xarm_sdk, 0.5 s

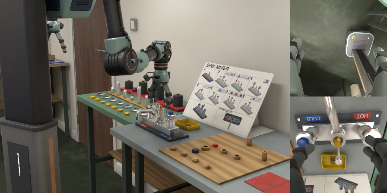R 386 -277 126, 0 0 -100, 46 89 0, 92, tips 0 -54 146, 12 55 146, -12 55 146. L 411 362 322, 0 0 -100, 0 -100 0, 126, tips 0 75 145, 12 -74 147, -12 -74 147. Base. Camera -973 -981 531, 84 48 -24, 50 -87 0
right.set_servo_cartesian([386.5, -276.8, 126.4, -179.9, 0.1, 152.9])
right.set_gripper_position(620)
right.move_thumb(0.0, -54.2, 146.1)
right.move_index(11.5, 54.9, 146.4)
right.move_middle(-11.5, 55.0, 146.4)
left.set_servo_cartesian([410.9, 362.1, 322.2, -180.0, 0.2, 0.0])
left.set_gripper_position(850)
left.move_thumb(0.0, 75.2, 145.4)
left.move_index(11.5, -74.1, 146.5)
left.move_middle(-11.5, -74.1, 146.5)
base.move(0.0, 0.0, 0.0)

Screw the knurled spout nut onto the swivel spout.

right.set_gripper_position(850)
right.move_thumb(0.0, -74.8, 145.1)
right.move_index(11.5, 74.2, 146.6)
right.move_middle(-11.5, 74.3, 146.4)
left.set_servo_cartesian([410.8, 362.0, 322.2, -180.0, 0.1, 0.0])
base.move(0.1, 0.2, 0.0)
